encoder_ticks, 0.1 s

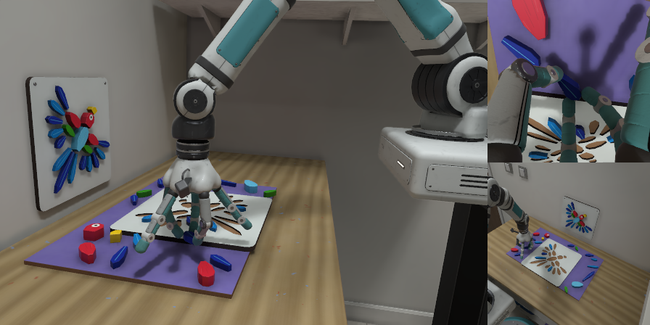R joints -22 37 106 0 36 67, 540 197 56, 0 0 -100, 71 -71 0, 33, tips 0 -25 146, 109 -35 132, 15 20 147, -14 20 147, -106 -34 135. Torso joints 689. Base. Camera 335 817 350, 17 -96 -23, -98 -18 5
1796,2474,3260,2052,2454,2807,33,0,-25,146,109,-35,132,15,20,147,-14,20,147,-106,-34,135,689,0,0,2048

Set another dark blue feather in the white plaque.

1824,2464,3280,2049,2451,2520,31,0,-23,146,109,-35,133,13,19,146,-13,19,147,-110,-36,131,689,0,0,2048
